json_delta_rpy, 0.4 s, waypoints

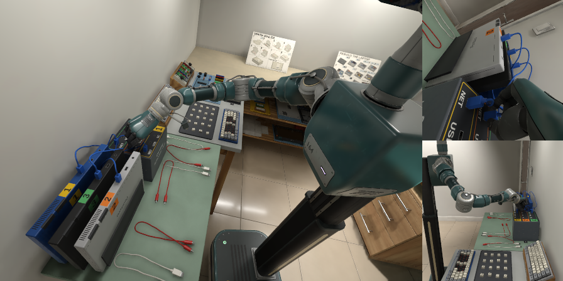R 626 -196 168, 52 -1 -85, 35 91 20, 0, tips 9 39 122, 15 61 126, 7 44 64, -10 42 57, -22 42 51. Base. Camera 440 329 716, -14 -72 -68, -99 4 16

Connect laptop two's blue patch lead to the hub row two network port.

{"arm": {"position": {"x": -16.1, "y": 0.9, "z": 24.8}, "rotation": {"roll": -0.1, "pitch": 0.1, "yaw": 0.0}, "grip": 0.11, "thumb": {"thumb_x": 6.8, "thumb_y": -10.3, "thumb_z": 2.5}, "index": {"index_x": -0.7, "index_y": 2.6, "index_z": 0.0}, "middle": {"middle_x": -0.2, "middle_y": -1.4, "middle_z": 9.5}, "ring": {"ring_x": 0.0, "ring_y": -1.4, "ring_z": 6.5}, "little": {"little_x": 1.2, "little_y": -2.6, "little_z": 8.0}}}
